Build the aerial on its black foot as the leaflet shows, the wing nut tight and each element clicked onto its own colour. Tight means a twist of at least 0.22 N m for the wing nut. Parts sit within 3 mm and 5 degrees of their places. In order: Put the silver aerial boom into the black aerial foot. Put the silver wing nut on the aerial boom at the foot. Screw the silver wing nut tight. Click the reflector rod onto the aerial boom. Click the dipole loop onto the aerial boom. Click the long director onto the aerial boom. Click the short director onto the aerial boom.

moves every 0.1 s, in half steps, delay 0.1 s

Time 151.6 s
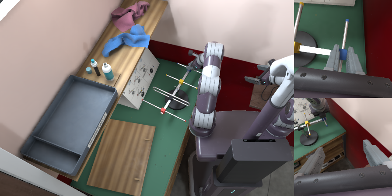C559 R618791452451558565576491565094e636699379 L538834501452582531554500584021e556731442

hold
hold
L500504497
L500496497
L500494497
hold
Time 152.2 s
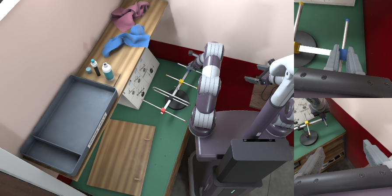C559 R618791452451558565576491565094e636699379 L538834501452582531554500584021e556731442

hold
L500496497
hold
hold
hold
L500498497500500500529
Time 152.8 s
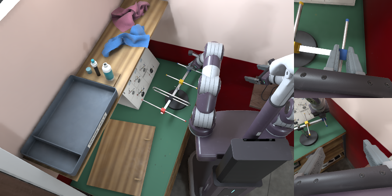C559 R618791452451558565576491565094e636699379 L538834501452582530554500584021e556731442

hold
hold
hold
L500498497
L499482496
L497460494
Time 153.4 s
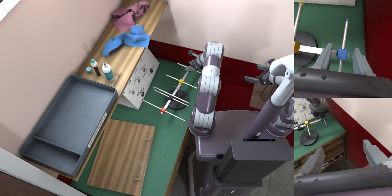C559 R618791452451558565576491565094e636699379 L538834501452582530554500584050e556731442

L503438492
L512426489
L524420482
L539420474
L546432470
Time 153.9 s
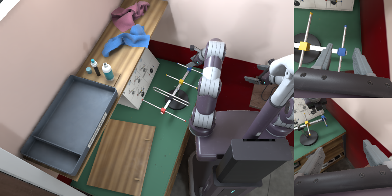C559 R618791452451558565576491565094e636699379 L539820499452582531554500584050e556720434

L546450470
L540470472
L533482477
L521492485
hold
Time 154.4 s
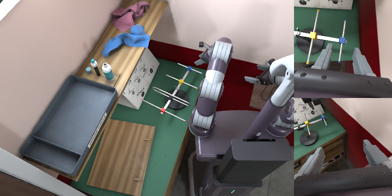C559 R618791452451558565576491565094e636699379 L551807492452582531554500584050e560713425

L500498497
hold
hold
hold
hold
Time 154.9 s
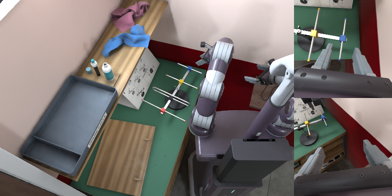C559 R618791452451558565576491565094e636699379 L552806491452582530554500584050e560713425

hold
hold
hold
hold
hold
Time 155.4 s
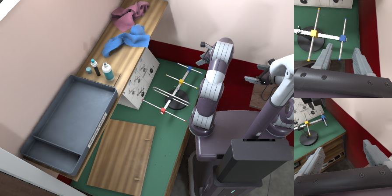C559 R618791452451558565576491565094e636699379 L552806491452582530554500584050e560713425

done
